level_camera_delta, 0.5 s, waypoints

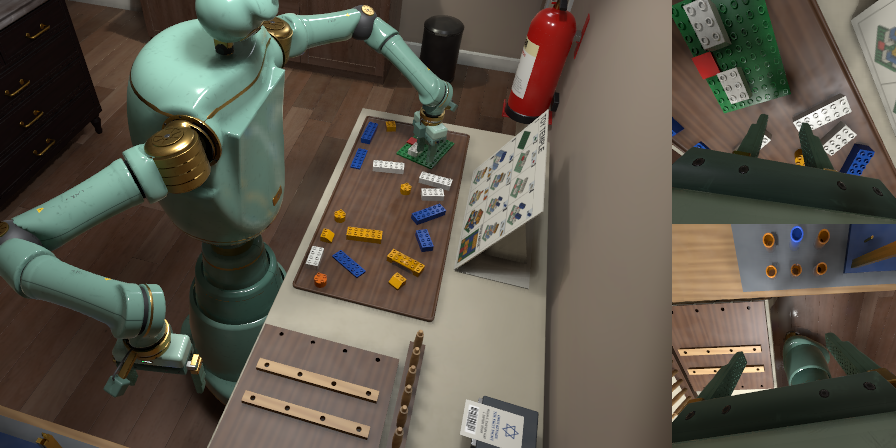R -273 865 458, 0 100 0, -99 0 11, 110. L 293 1012 1291, 1 100 1, 42 1 -91, 44. Base. Camera 1091, 2 72 70, 100 -2 0

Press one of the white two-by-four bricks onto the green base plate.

R500500500 L514517391500545500500
